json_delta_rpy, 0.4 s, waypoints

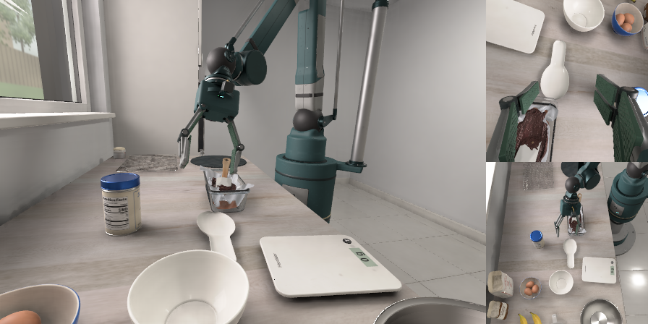R 672 -55 161, 43 24 -87, 75 -63 20, 113. Camera 1105 298 288, -84 -50 -21, -52 85 5

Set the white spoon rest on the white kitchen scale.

{"arm": {"position": {"x": 4.6, "y": 25.5, "z": -41.6}, "rotation": {"roll": 7.2, "pitch": 2.4, "yaw": -8.7}}}
